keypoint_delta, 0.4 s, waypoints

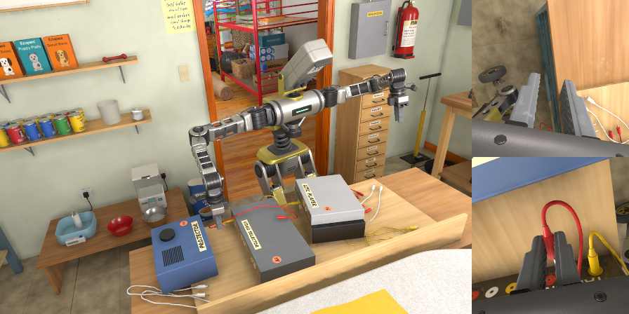R -151 822 992, 0 100 0, -24 0 97, 11. L 727 624 1427, 12 99 -13, -3 -12 -99, 24. Base. Camera 897, -5 47 88, 99 10 0

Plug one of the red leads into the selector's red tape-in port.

R541500475498500511503500490 L501500502 B500500464
